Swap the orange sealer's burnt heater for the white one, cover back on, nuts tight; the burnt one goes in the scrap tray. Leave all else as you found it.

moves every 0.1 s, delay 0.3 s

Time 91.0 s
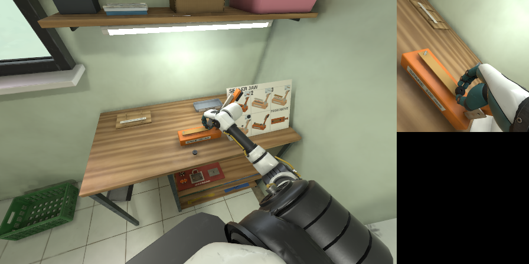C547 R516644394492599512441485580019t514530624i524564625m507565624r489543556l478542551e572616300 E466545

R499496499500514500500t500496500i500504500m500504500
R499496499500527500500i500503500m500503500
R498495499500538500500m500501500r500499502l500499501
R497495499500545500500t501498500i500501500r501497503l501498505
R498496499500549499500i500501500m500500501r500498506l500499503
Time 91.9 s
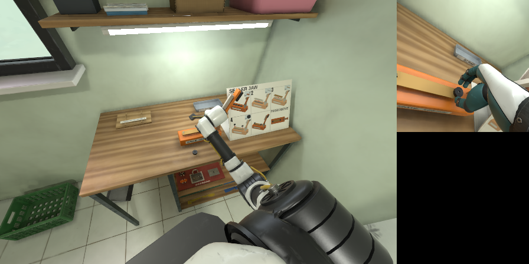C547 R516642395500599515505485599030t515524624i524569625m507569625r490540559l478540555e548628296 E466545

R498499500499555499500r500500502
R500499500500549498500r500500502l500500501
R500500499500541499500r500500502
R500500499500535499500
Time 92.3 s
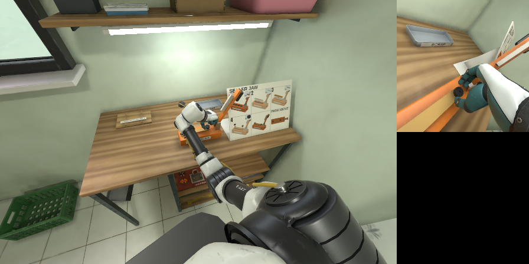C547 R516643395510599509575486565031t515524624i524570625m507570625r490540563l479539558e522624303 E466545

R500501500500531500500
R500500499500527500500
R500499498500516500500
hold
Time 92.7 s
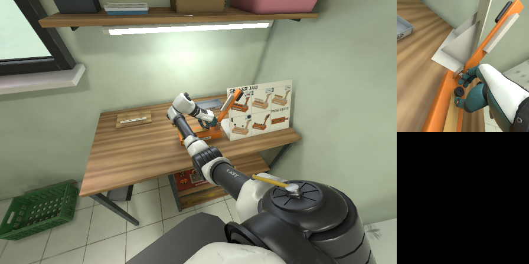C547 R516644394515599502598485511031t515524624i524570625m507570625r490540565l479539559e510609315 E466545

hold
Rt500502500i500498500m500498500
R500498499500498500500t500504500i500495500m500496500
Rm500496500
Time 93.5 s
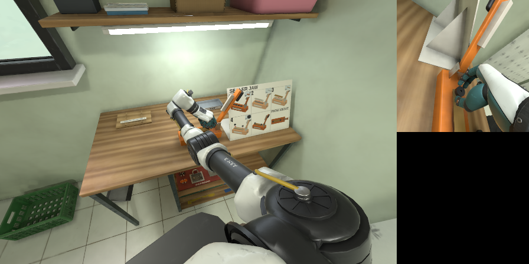C547 R516644394515599498598485488025t515527624i524566625m507567625r490540566l479539559e506599321 E466545

R500498497500468500500t502520494i499491497m500492497
R501498497500463500500t501518494r500500497l501501497
R501498497500458500500t501519494i498491497m499492497r500500497l501501497
R501498497501451500500
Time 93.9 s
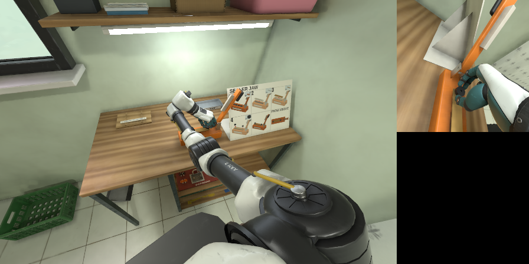C547 R516644394515599500599485504020t516529624i523564625m506565624r490540564l479539558e509606317 E466545

R502498498501445500500r500500497l500500498
R502498498501440500500t500518494i499490498m500493498l500500498
R502498498500439500500r500501497l500500498
R502498499500443500500
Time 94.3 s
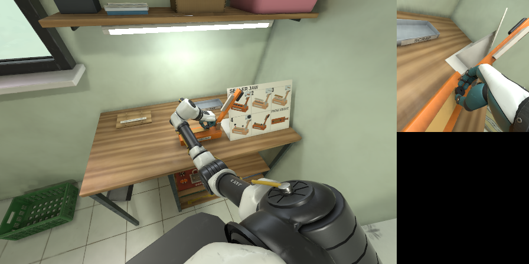C547 R516644394512599508580486558019t517530624i523564624m506564624r490540561l479540555e519622304 E466545

R502498499500447500500t499518494l500501498
R501498499500452501500
R501498499500454501500t498518494r500501499
R501498500500459502500
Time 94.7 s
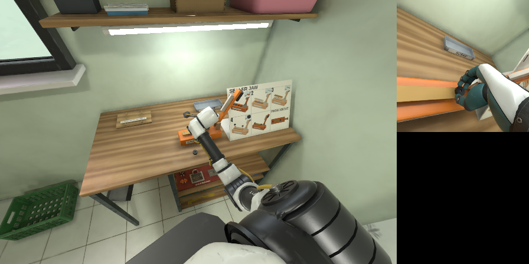C547 R516644394503599514512486598018t517530624i524564625m506563624r490541558l479540552e545629296 E466545

R501498500500474502500
R500498500500489501500m500492497r499501499l500501500
hold
hold
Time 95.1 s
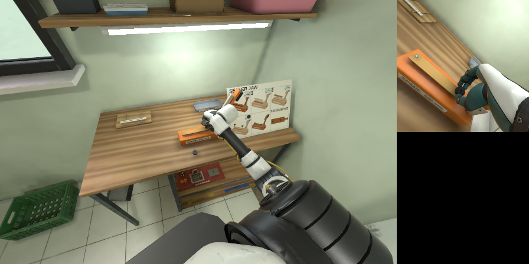C547 R516644394494599513451486586018t515530624i524564625m506564625r490542557l478541551e568619299 E466545

hold
hold
hold
hold
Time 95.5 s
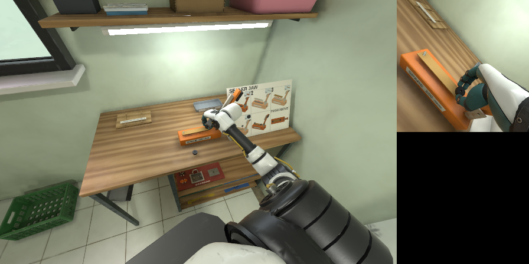C547 R516644394492599513443485580018t515530624i524564625m506564625r490542556l478542551e572617300 E466545

hold
R499499500500501500500t500509498i499495499m500496499
R499499500500502500500t500501500i500499500m500499500
R499498500500506500500t500498500i500502500m500502500
R499497500500512500500t500497500i500505500m500505500
R499496499500525500500t500497500
R498495499500537500500
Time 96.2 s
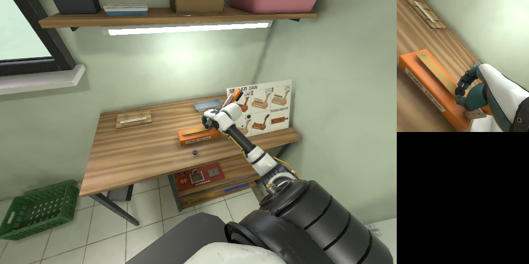C547 R516644395492599513444485582021t515528624i524564626m506564625r490542556l478542551e571617300 E466545

R497494498500544500500
R497496499500548499500i500501500r500499502l501498502
R498498499500552499500t500499500i500501500l500498504
R497499499500557499500i500501500m501501500r500498506l500499503
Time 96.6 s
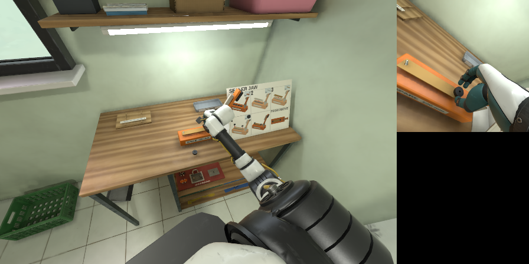C547 R516643395497599514480485597028t515525624i524569626m506569625r490542556l478542551e561623297 E466545

R497498500500560499500l500500502
R497498500500558499500t500499500l501500502
R498499500500554499500r500500502
R499500499500549499500r500500502l500500502
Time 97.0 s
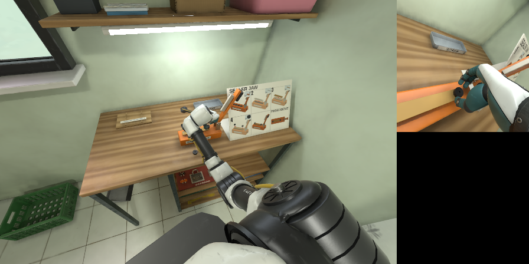C547 R516643395507599512551486585030t515524624i524570626m506569625r490540560l478540554e533628298 E466545

R500499499500540499500r500500502
R500500499499534500500r500500502l500500502
R500501499499530500500r500500502
R500500499500527500500
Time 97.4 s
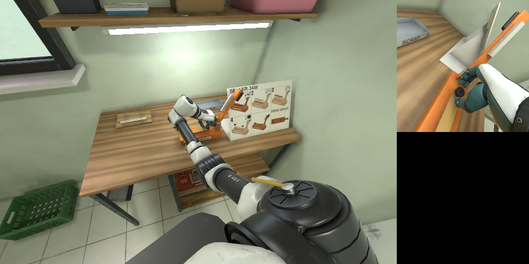C547 R516643395514599505595485528031t515524624i524570626m507570625r490540563l478540556e514616309 E466545

R500499499500517500500l501500501
R500498499500507500500
hold
R500498498l500499501
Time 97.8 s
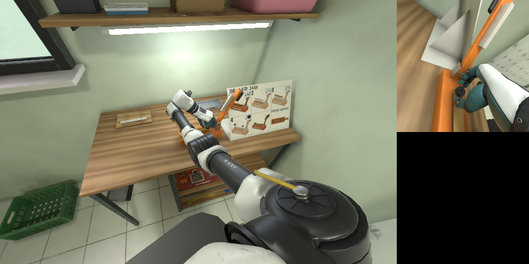C547 R516644395515599498598485489031t515524624i524570626m507570625r490540566l478540558e507601320 E466545

hold
hold
R500498498
R500498497
hold
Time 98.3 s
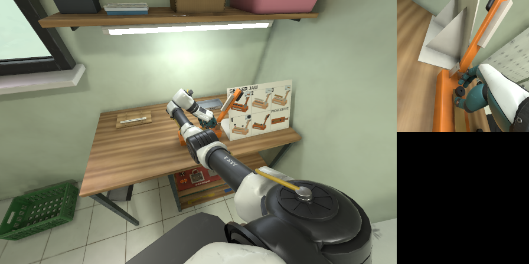C547 R516644395515599498598485486031t515524624i524570626m507570625r490540566l478539559e506597322 E466545

hold
hold
R500498498500499500500t500504500i500494500m500496500
hold
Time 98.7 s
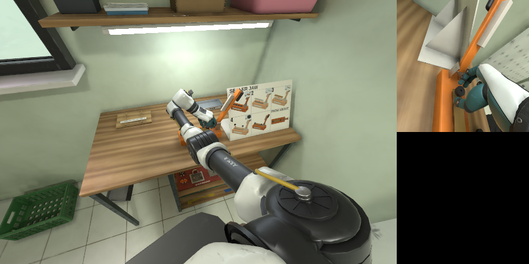C547 R516644394515599498598485486031t515524624i524570626m507570625r490540566l478539559e506598321 E466545

R500498498500498500500t500504500m500496500
R500497499500498500500t500504500m500496500
R500497498500495500500t501506498i499495498m500498499
R500497498501490500500t501514496i499491497m499495498r500500497l501500497
R500498498501480500500t502520493i498489496m499492496
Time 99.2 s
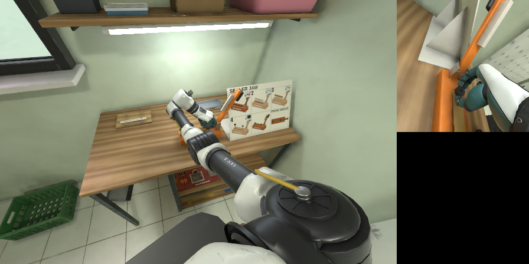C547 R516644394515599498598485488024t515527624i524565626m507566625r490540566l478539559e506599321 E466545

R500497498500470500500r500500497
R500497497500464500500i498489497r500500497l501501498
R501497497500458500500l501501498
R501498497501452500500i499488497r500500497l500500498
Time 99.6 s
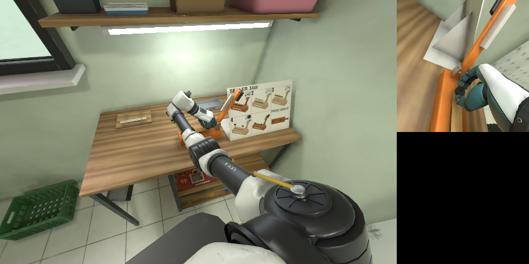C547 R516644394514599500599486503019t515529624i524564625m506564624r490540564l479539557e509606317 E466545

R501498497501447500500t500518495r500501497l500500498
R502498498501442500500
R502498498500440500500m500493498r500501497l500501498
R501497498500443500500
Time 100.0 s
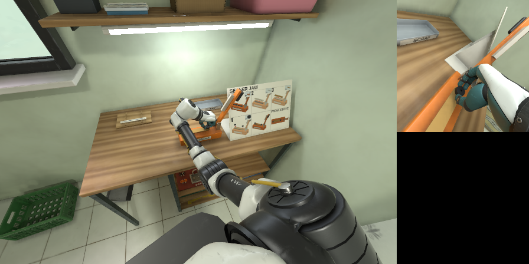C547 R516644394512599508581486557019t516530623i523564625m506563624r490540561l479540555e519622304 E466545

R501498499500448500500
R501498499500451501500t499516495i498489497m500494498r500501499l500501499
R501498499500454501500t499514496i498490497m500495498
R501498499500458501500t499513496i498491497m501496498r500501499l500501499
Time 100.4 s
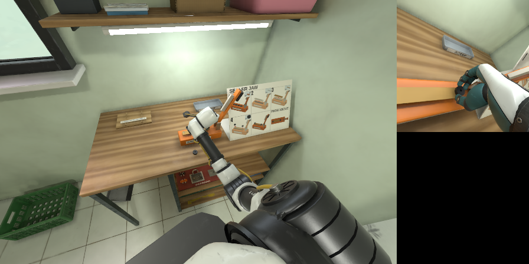C547 R516644394503599514515486598018t516530624i524564626m506563624r490541557l478541552e543629296 E466545

R500497499500472501500t499511497i498492497r500501499
Rt500510497
Rt500512496i499491497r499501499
R500498499500500501500t501516495i499490497m500493497
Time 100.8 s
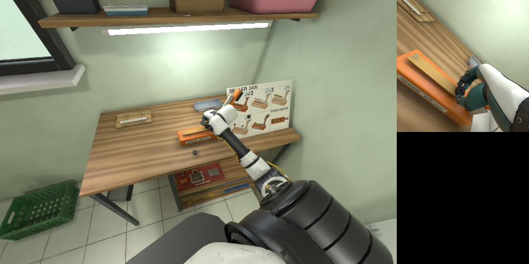C547 R516644394494599513452485587019t515530624i524564626m506564625r490542557l478542551e568620299 E466545

Rt502518494i498489497m499492497
Rt502520494i498488497m499491497
Rt502516495i498490497m500493497
Rt501506499i500496499m501497499
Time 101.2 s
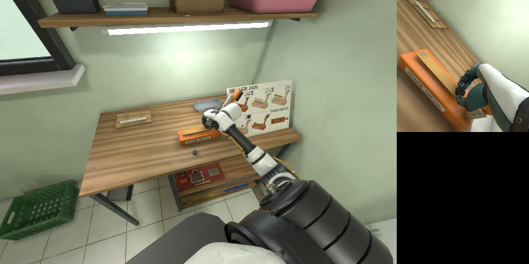C547 R516644394492599513443485581019t514529624i524563625m507564625r490543556l478542551e571617300 E466545

R500498499499502500500t500499500i500501500m501501500
R500497498499505500500t500497500i500503500m500503500
R499497498500510500500t500496500i500504500m500505500
R499496498501523500500
R498495499500536500500m500501500
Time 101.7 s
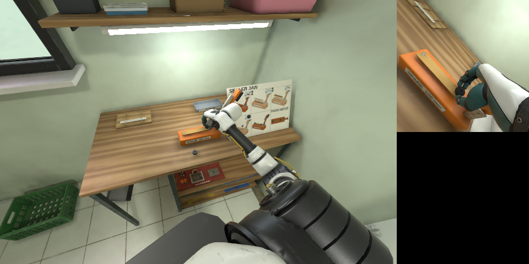C547 R516644394492599512444485582021t514529624i525564626m507565625r489543556l478542551e571617300 E466545

R497494499500544500500i500502499m499500500r500499502l500500502
R497495499500549499500t501499500r500498506l501498505
R498497499500552499500i499502500m500501500r500499504l500499503
R497498500500556499500t501499500r500499507l501498505
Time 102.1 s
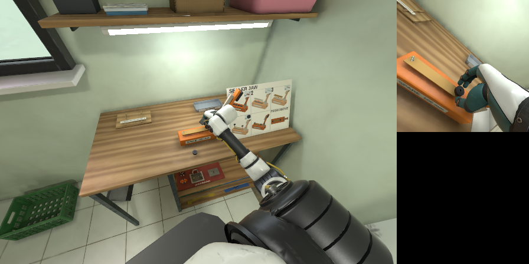C547 R516643394495599514470485594028t514525624i525568626m507569625r489543556l478542551e563623297 E466545

R497499500500560499500l500500503
R497498500500560499500r500499505
R498498500500555498500l500500502
R499499500499550499500l501499502
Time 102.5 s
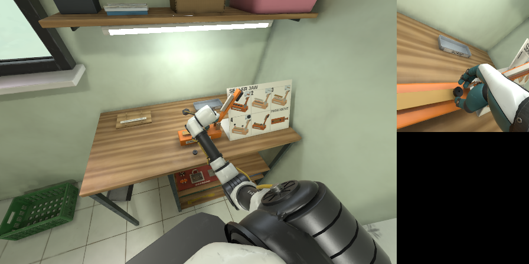C547 R516642394505599513539486591030t515524624i524570625m506570625r490541561l478540555e535628297 E466545

R499500499499542499500
R500500499500534499500
R500501499500531500500
R500501499500528500500
